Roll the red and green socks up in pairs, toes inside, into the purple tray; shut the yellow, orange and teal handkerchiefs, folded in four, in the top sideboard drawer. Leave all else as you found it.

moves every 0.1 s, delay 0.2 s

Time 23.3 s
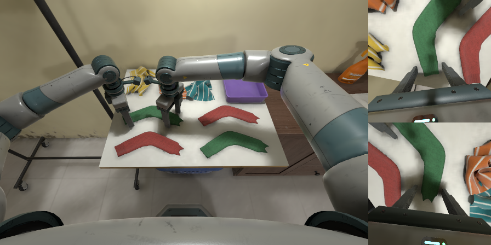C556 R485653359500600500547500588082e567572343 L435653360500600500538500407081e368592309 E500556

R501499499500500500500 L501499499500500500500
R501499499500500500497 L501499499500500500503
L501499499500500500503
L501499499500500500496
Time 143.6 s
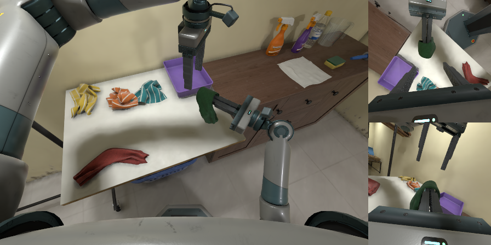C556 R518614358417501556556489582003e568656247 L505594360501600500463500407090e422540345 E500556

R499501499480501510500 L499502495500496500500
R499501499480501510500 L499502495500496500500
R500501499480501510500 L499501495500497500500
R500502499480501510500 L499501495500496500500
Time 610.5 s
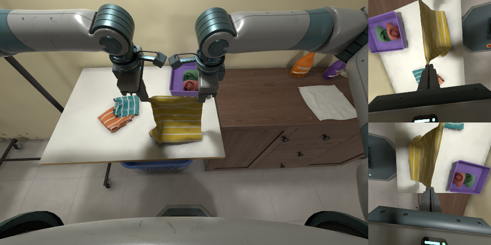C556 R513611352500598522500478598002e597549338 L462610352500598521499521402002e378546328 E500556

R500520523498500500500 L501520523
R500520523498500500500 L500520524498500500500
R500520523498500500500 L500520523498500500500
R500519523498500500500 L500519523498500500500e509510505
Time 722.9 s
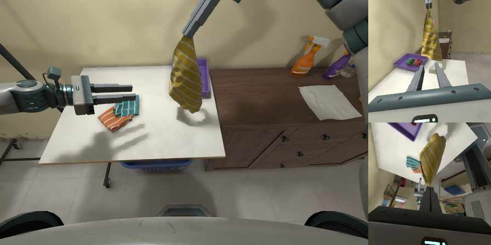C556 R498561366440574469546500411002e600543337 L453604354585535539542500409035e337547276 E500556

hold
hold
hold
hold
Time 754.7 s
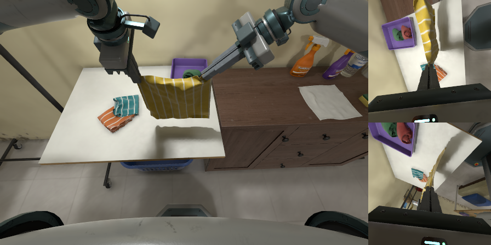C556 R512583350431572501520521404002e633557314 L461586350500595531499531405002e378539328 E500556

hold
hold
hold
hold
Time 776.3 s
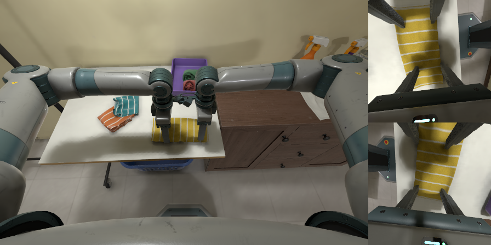C556 R514653343500600494501506600072e597572335 L479653340499600493499493400072e396579334 E500556

R500502498
hold
hold
R500501498
hold
hold
R500502498
hold
hold
R500501498
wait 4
R500502498 L500500499
hold
R500501498499498500500 L500500497500498500500
R499501499499495500500 L499500493500495500500
R498502500499492500500 L499500490500492500500
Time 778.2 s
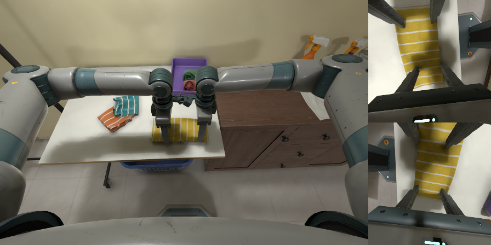C556 R514653343500600494500506600072e597572335 L479653340499600493500493400072e396579334 E500556

R497502500499490500500 L499500488500491500500
R496502500499490500500 L499499488500490500500
R496501499499490500500 L499499488499490500500
R496501499499490500500 L500499489499490500500
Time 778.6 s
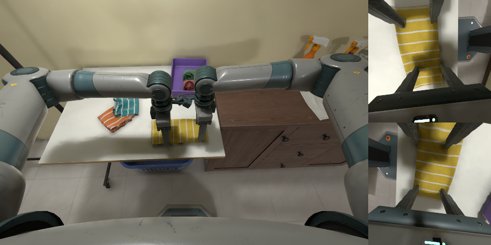C556 R514653344501600494490506599071e596572336 L479653337500600494510494401072e395580333 E500556

R496501499500489500500 L500500489500490500500
R497502499500491500500 L500500491500492500500
L500500493500495500500
hold
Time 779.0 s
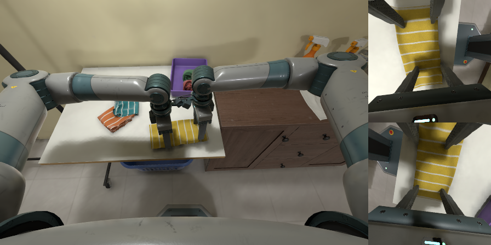C556 R512653344502600494479506598072e594571337 L479653333501600493522493403072e394582332 E500556

hold
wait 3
R499501499499499500500 L500500499500499500500
R498501499499495500500 L500500495500496500500
R497501499499491500500 L501500490500492500500
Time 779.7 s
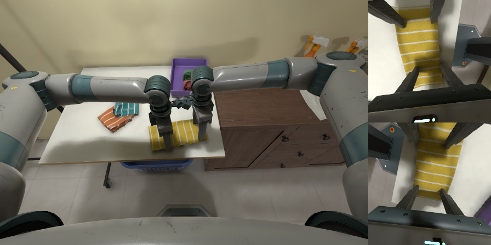C556 R512653344502600495477506597071e594571337 L479653333501600493524493403072e394582332 E500556

R496501499499489500500 L501499487499489500500
R496501499499488500500 L502499486499488500500
R496501499499487500500 L503499486500487500500
R496501499499487500500 L503500486500488500500
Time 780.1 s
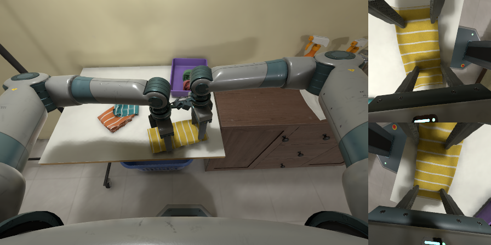C556 R511653344502600494468506594072e593571338 L479653330502600493533493406072e394584331 E500556

R495501499499487500500 L504499486500488500500
R495501499499487500500 L504499487500488500500
R496501498499487500500 L505499486500488500500
R496502498499487500500 L505500487500487500500
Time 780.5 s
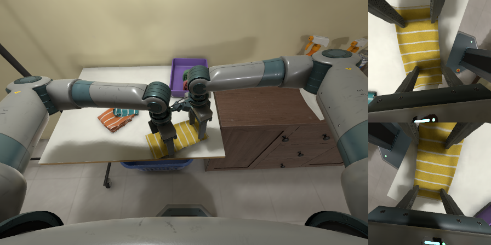C556 R510653344503600495452506587072e591570338 L481653324503600494548493413072e394586331 E500556

R496502498499488500500 L506499487500488500500
R496502498500488500500 L506499488500488500500
hold
R498501497499495500500 L502500495
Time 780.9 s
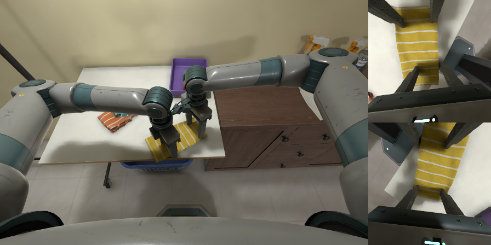C556 R508653345504600495440506580071e589570339 L482653320504600495561493421072e396589330 E500556

hold
R500501498499499500500
R500501498 L500499499
hold
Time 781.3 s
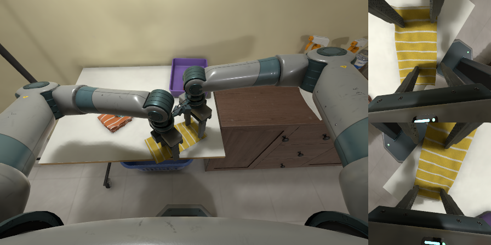C556 R508653344504600495437506577072e589570339 L483653319504600494563493423072e396590330 E500556

hold
R500502497 L500500499
R500502493 L500500495
R500501489 L500500490
R500501486 L500500487
R500501485 L500500486
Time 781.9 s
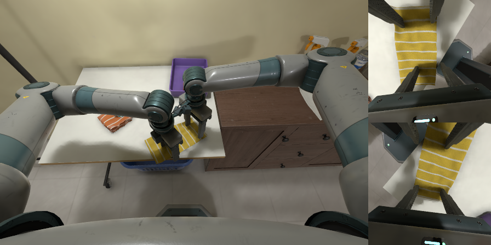C556 R508653343503600495437506577072e589570339 L483653318504600494563493423072e397590330 E500556

R500501484 L500499486
R501501485 L500499486
R501501489 L500499490
R501501493
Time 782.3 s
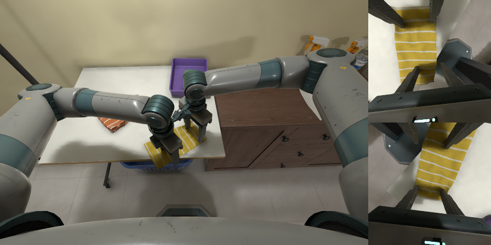C556 R508653338503600496436506577072e589571339 L483653313504600495563493423072e397591330 E500556

hold
hold
hold
hold
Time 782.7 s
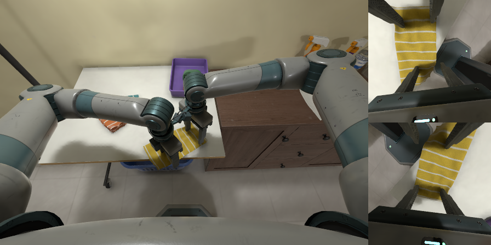C556 R508653337503600495436506577072e589571339 L483653312504600494563493423072e397592330 E500556

hold
R500495498 L500490499
R501488498 L499480499
R505479499 L492469501500506500500
R512473500 L484464504500513500497
R521474501 L480469507500518500507
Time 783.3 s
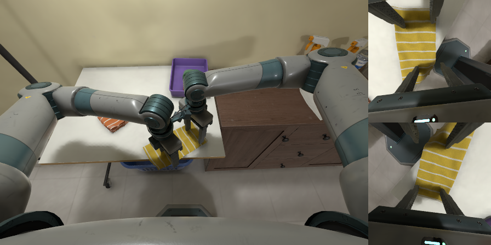C556 R508650337504600495436506577072e590569339 L482647312504600494562493422072e397588331 E500556

R528478502 L480478511500520500497
R531483502501497500500 L483486515500521500500
R531485503502495499500 L485489520500521500496
R528485504504492498500 L486491525500521500500
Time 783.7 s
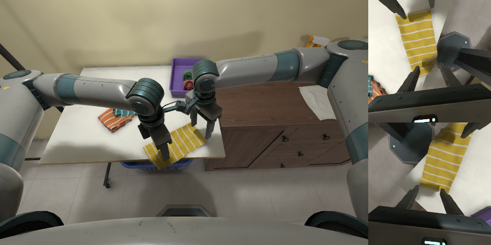C556 R518641338504600496435506576072e598563337 L475638317503600494539493408062e390579331 E500556

R525485504505490498500 L487492528500521500497
R522486503506488498500 L488494531501521500500
R521487503507487498503 L488495531501521500496
R521488503507487498500 L488496531501520500500
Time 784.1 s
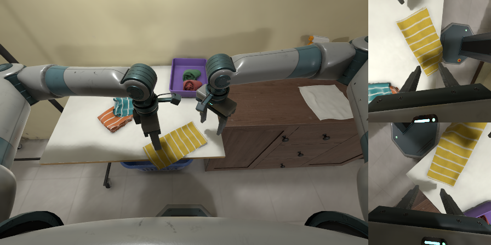C556 R526637339505600501428503569072e606559333 L471636326501600493518493402059e385574330 E500556

R521489503507488498495 L488496530501520500500
R521490503506488498500 L489497529501521500500
R522491503506488497500e518488490 L489498527501521500497
R524492504506488497500 L488499527501521500507e495492499
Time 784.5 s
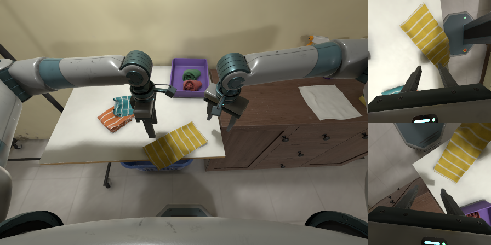C556 R533633341507599511418499557070e613555330 L467635337500600493493493400055e383570329 E500556

R525493503506488498500 L488499527501521500500
R526492503507488498500 L488498527501521500500
R528494502507488498500 L488499526501521500496
R528494503507487498500 L488499526501521500500
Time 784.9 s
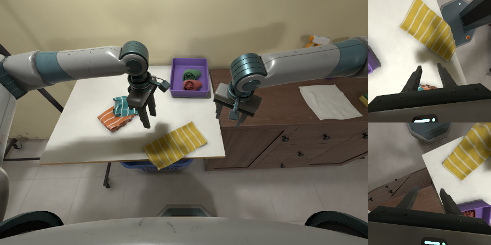C556 R542631342507598519410498544070e621551325 L463635347498600494468494406052e382568329 E500556

R529494504506487498500 L488499527501521500500
R529494503506488498500 L488499527501520500500
R530494503506488498500 L489499526501520500496
R530494503507488498500 L489499526501521500500
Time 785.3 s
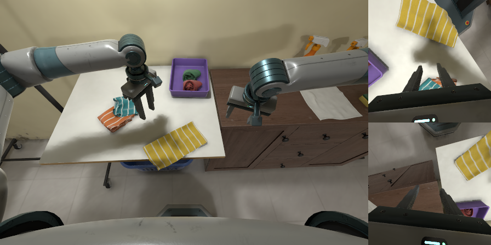C556 R552629344506596528405497530070e631550316 L458634356497600495445494417048e381566329 E500556

R531495503507488498500 L489499526501521500500
R532496503507488498500 L489499527501521499500
R532497503506488498500 L489499526501520499497
R527497502505490498500 L491499522501517500500
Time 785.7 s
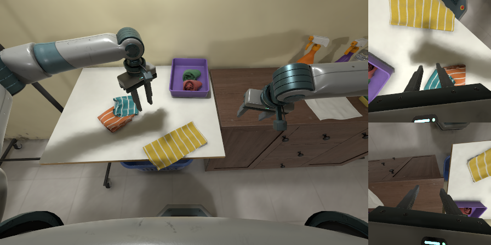C556 R563627345503593536401497515070e642549303 L454635366496600496426495433044e381565330 E500556

R521498501504492498500 L493499517501513500500
R512498501 L496499510501508500500
hold
hold
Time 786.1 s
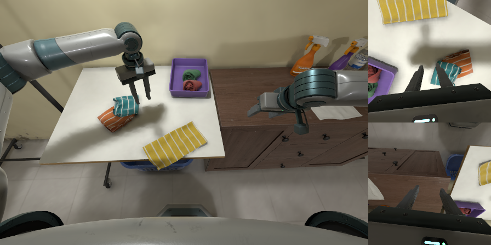C556 R571627346501591541400499504070e649550292 L452634373496600497415495447041e382564330 E500556

R500499499501500500500
L499499499
hold
hold
